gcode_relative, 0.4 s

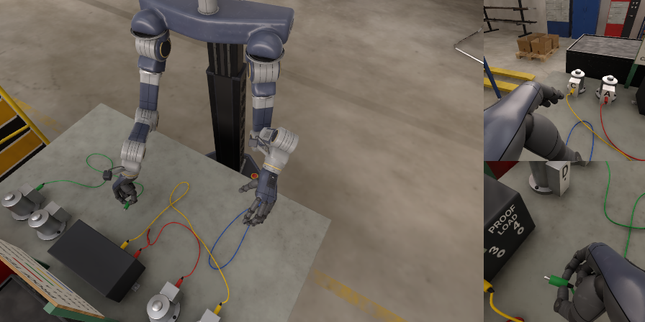R 572 -144 891, 45 38 -81, 0 -91 -42, 2, tips 17 34 107, 19 57 108, 7 45 63, -10 44 55, -22 42 50. L 511 278 1037, 37 -52 -77, -89 -43 -14, 96, tips 15 12 123, 21 -106 124, 4 -106 125, -13 -107 122, -28 -104 102. Base. Camera 883 379 1838, -54 -16 -82, -30 95 1

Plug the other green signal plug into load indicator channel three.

T1 G91 G1 X0.1 Y0.8 Z-0.2 A0.0 B0.0 C0.0 S0.0
T1 M100 (little) -0.4 -1.0 1.1
T2 G91 G1 X0.2 Y0.8 Z-0.3
M100 (base) 60.0 87.8 -7.5
